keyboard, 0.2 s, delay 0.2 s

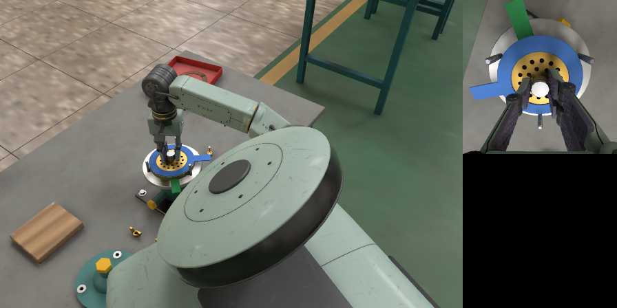R -172 839 834, 0 100 0, -99 0 12, 24. Base. Camera 1004, 0 71 70, 100 0 0

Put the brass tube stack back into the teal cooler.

> x24
